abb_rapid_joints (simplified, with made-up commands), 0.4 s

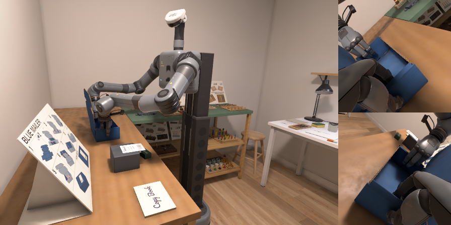R joints 22 41 -24 95 81 -83 -68, 513 -194 55, 1 -1 -100, -11 99 -1, 5, tips 17 35 122, 24 56 122, 6 57 122, -14 43 56. L joints 39 44 -59 104 77 -55 -39, 483 26 43, 3 -1 -100, 2 100 0, 7, tips 19 -37 123, 25 -61 124, 6 -59 122, -14 -43 55. Torso joints 748. Base. Camera 551 1112 452, -37 -89 -25, -93 37 4
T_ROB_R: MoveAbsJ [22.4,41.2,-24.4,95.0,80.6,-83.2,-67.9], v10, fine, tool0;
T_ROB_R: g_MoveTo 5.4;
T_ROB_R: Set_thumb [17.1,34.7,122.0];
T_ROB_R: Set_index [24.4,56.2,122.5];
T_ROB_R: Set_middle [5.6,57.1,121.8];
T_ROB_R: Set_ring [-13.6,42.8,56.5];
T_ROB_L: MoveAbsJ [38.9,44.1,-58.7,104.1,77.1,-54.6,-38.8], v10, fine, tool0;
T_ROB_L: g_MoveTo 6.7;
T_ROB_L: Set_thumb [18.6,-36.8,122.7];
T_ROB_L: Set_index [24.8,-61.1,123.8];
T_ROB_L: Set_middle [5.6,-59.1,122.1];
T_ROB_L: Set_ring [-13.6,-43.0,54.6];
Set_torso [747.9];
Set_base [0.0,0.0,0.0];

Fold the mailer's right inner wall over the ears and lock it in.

T_ROB_R: MoveAbsJ [23.1,39.8,-25.6,91.4,80.2,-82.2,-70.1], v40, fine, tool0;
T_ROB_R: g_MoveTo 0.0;
T_ROB_R: Set_thumb [18.4,49.1,117.1];
T_ROB_R: Set_index [24.4,51.0,121.4];
T_ROB_R: Set_middle [5.6,53.4,120.9];
T_ROB_R: Set_ring [-13.5,42.8,56.4];
T_ROB_L: MoveAbsJ [38.8,42.5,-59.4,100.5,78.8,-54.8,-40.8], v40, fine, tool0;
T_ROB_L: g_MoveTo 0.0;
T_ROB_L: Set_thumb [19.8,-60.4,112.5];
T_ROB_L: Set_index [23.5,-49.9,119.9];
T_ROB_L: Set_middle [5.6,-53.5,119.5];
T_ROB_L: Set_ring [-13.6,-43.0,56.1];
Set_torso [746.2];
